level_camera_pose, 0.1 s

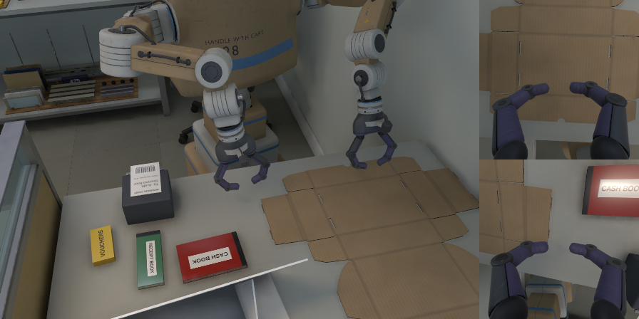R 1 720 694, 20 97 -12, -95 16 -27, 30, tips 0 -24 130, 0 23 130. L 327 741 776, 12 91 -41, -96 0 -28, 30, tips 0 24 130, 0 -23 131. Base. Camera 832, -1 67 74, 100 2 0
R500680423520597488405516473030t500500500i500500500 L582685444512591459404500472030t500500500i500500500 B500500500

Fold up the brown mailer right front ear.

L581685444512591459404500472030i500499500 B499511495
